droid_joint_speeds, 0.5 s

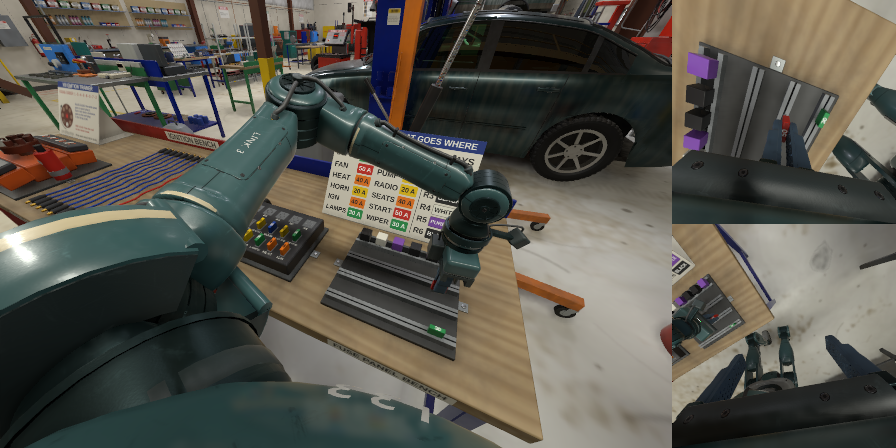R joints 153 35 -120 86 -42 105 -136, 393 -200 440, 0 0 -100, 0 -100 0, 110. L joints 106 28 -112 103 101 -73 6, 436 93 98, 0 0 -100, -90 -43 0, 8. Torso joints 348. Base. Head 43 40. Camera 92 58 486, 56 52 -64, 68 -73 0

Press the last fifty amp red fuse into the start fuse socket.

[0.00, 0.00, 0.00, 0.00, 0.00, 0.00, 0.00, 0.00, 0.23, 0.66, -0.14, 0.39, -0.03, -0.09, 0.27, 1.00, -0.001, 0.000, 0.000, 0.000, 0.00, 0.00]
